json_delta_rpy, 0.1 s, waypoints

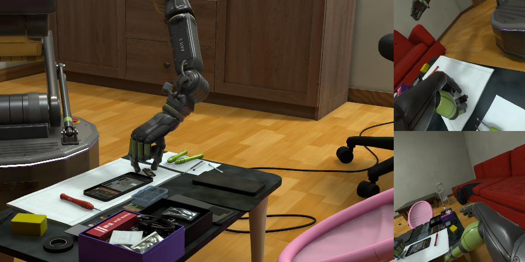R 580 -169 519, 6 86 -50, 97 6 22, 96, tips 15 -12 123, 21 106 124, 4 106 125, -13 107 122, -28 104 102. L 487 321 288, -1 -5 -100, -22 97 -5, 14, tips 15 -26 124, 16 -68 126, 6 -44 73, -10 -41 65, -22 -39 60. Camera 1878 70 796, -93 25 -28, 25 97 2

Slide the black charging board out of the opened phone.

{"right": {"position": {"x": -0.6, "y": 0.4, "z": 0.3}, "rotation": {"roll": 0.0, "pitch": -0.1, "yaw": 0.0}}, "left": {"position": {"x": -0.2, "y": 0.3, "z": 20.0}, "rotation": {"roll": 0.0, "pitch": -0.1, "yaw": 0.0}, "grip": 0.17, "thumb": {"thumb_x": 0.2, "thumb_y": 1.9, "thumb_z": 0.4}, "index": {"index_x": -0.4, "index_y": 0.1, "index_z": 0.0}, "middle": {"middle_x": 0.1, "middle_y": -0.1, "middle_z": 0.9}, "ring": {"ring_x": 0.0, "ring_y": 1.0, "ring_z": 0.7}, "little": {"little_x": 0.2, "little_y": -0.2, "little_z": 0.0}}}
